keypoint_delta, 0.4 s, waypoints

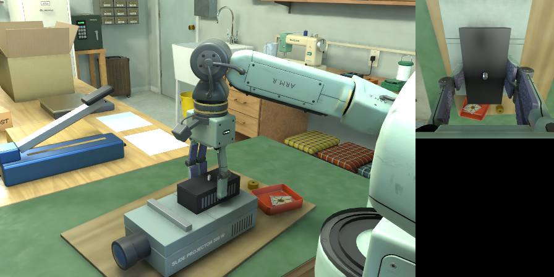R 9 353 663, 0 100 0, -68 0 73, 58. Base. Camera 471, 1 36 93, 100 -2 0

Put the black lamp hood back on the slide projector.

R500499500512500486488500513 B500500500
